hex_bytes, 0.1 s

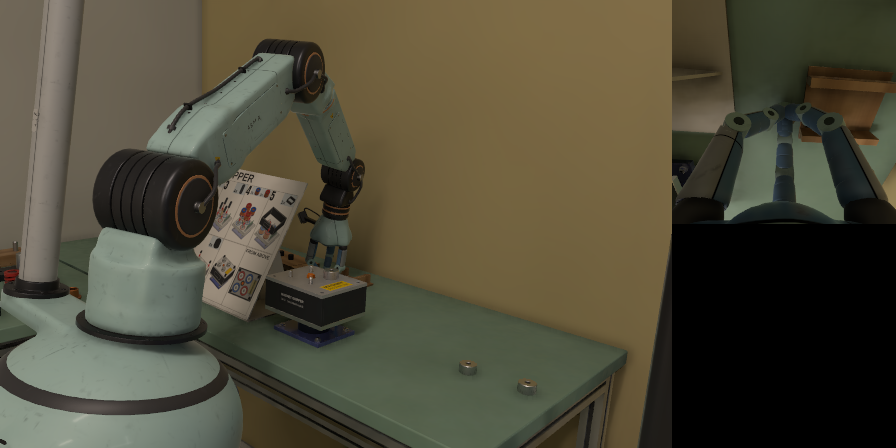R -8 438 1421, -13 98 12, 93 8 36, 0, tips 0 -6 147, 7 5 147, -6 5 147. Base. Camera 472, 1 22 98, 100 -5 0

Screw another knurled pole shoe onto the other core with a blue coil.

800806805800800800FFF800800800800800800800800800800800800
